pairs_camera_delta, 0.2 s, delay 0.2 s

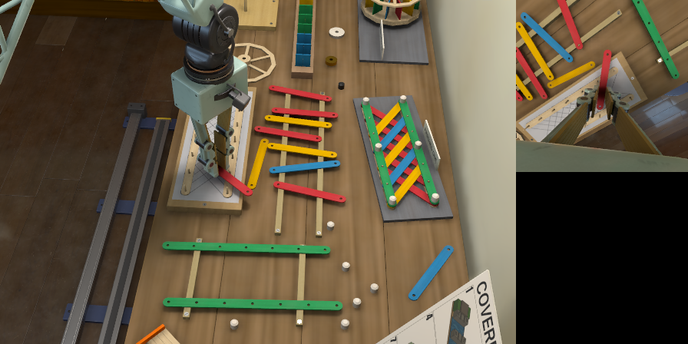R -85 -22 1427, 1 68 73, -71 52 -47, 17. Camera 1079, 0 -69 -73

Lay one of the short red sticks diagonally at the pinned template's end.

position x=-1 y=-17 z=-18 rotation rx=+0.0 ry=+0.1 rz=+0.9 grip=-3
